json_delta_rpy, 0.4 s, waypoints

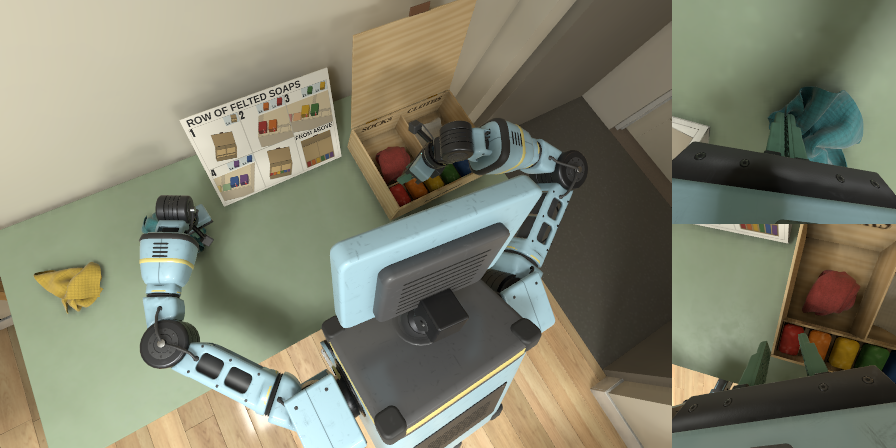R 456 -233 1029, 19 17 -97, 43 -90 -7, 40. L 622 348 842, 1 1 -100, -11 99 1, 2. Base. Camera 225 214 1868, 22 -23 -95, -48 -87 10

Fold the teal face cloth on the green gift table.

{"right": {"position": {"x": 0.5, "y": 0.1, "z": -0.6}}, "left": {"position": {"x": -4.4, "y": 2.4, "z": 35.0}, "rotation": {"roll": -0.6, "pitch": 0.0, "yaw": 0.1}, "grip": 0.00}, "base": {"forward": 0.0, "left": -0.3, "turn_left": 0.0}}
